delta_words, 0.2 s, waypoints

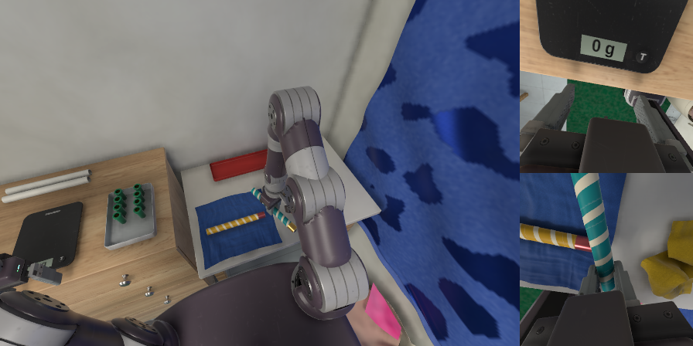R 52 754 412, 1 100 -1, 74 0 67, 25. L -575 614 112, 0 100 0, 94 0 34, 94. Base. Head -20 52. Camera 828, 0 79 61, 100 0 0

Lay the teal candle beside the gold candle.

R left 31 up 6 near 17 ccw 18 close 3 L right 0 tipaway 0 B501499500
